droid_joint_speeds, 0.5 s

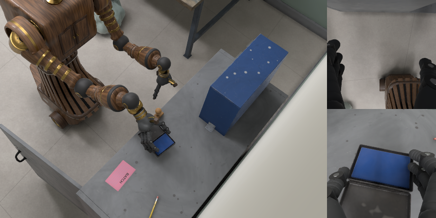R joints 58 -12 69 -13 -75 85, 859 -139 981, 79 -2 -61, 9 -99 14, 99, tips 0 -64 144, 23 53 147, 0 53 147, -23 60 146. L joints 21 3 92 6 -106 87, 586 244 651, 13 -5 -99, -7 -100 4, 126, tips 0 76 145, 23 -74 147, 0 -74 147, -23 -74 147. Torso joints 585. Camera 1184 -675 2468, -25 40 -88, 76 65 8

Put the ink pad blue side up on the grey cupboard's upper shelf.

[-0.50, 0.10, 1.03, 0.31, -0.52, -0.35, 0.24, 0.000, 0.000, 0.000, 0.000, 0.000, 0.000, 0.000, 0.000, 0.000, 0.000, 0.000, 0.000, 0.00, 0.00, 0.00, 0.00, 0.00, 0.00, 0.00, 0.000, 0.000, 0.000, 0.000, 0.000, 0.000, 0.000, 0.000, 0.000, 0.000, 0.000, 0.000, 0.000]
